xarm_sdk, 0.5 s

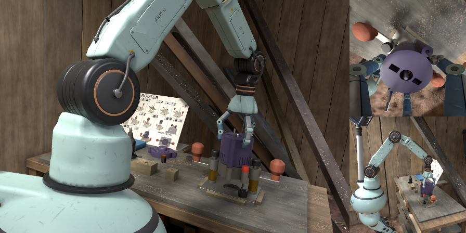R 390 -311 202, 0 1 -100, -21 -98 -1, 96, tips 0 -59 147, 47 26 146, -49 26 146. Base. Camera -511 -214 422, 97 13 -18, 15 -98 9
arm.set_servo_cartesian([390.3, -310.6, 201.5, -179.3, 0.0, -11.9])
arm.set_gripper_position(572)
arm.move_thumb(0.0, -58.6, 146.5)
arm.move_index(46.7, 25.5, 146.5)
arm.move_middle(-49.2, 26.3, 146.3)
base.move(0.0, 0.0, 0.0)

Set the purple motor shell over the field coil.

arm.set_servo_cartesian([389.9, -310.2, 200.4, -179.3, 0.0, -11.9])
arm.set_gripper_position(621)
arm.move_thumb(0.0, -63.2, 146.5)
arm.move_index(51.0, 27.5, 146.6)
arm.move_middle(-53.4, 28.7, 146.4)
